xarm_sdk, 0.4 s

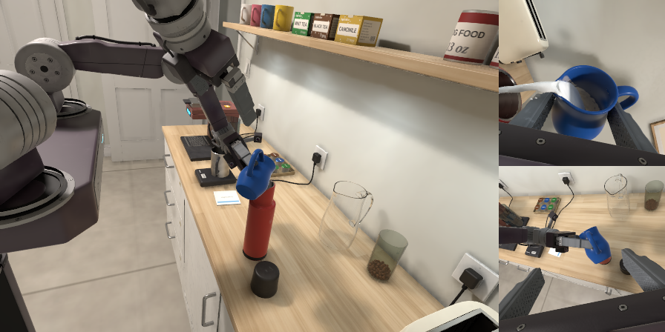R 372 -139 514, 53 43 -73, 45 -87 -19, 110. L 496 -70 311, 1 -100 0, -52 0 85, 71. Camera 214 -605 647, 38 80 -46, 92 -38 11
right.set_servo_cartesian([372.4, -138.6, 513.7, -165.4, -40.9, 17.8])
right.set_gripper_position(850)
left.set_servo_cartesian([496.1, -69.6, 311.1, 89.7, -31.3, 0.7])
left.set_gripper_position(552)

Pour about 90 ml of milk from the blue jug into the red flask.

right.set_servo_cartesian([372.0, -138.7, 513.6, -165.4, -40.9, 17.8])
left.set_servo_cartesian([497.3, -68.3, 314.7, 86.3, -27.7, 2.8])
left.set_gripper_position(424)
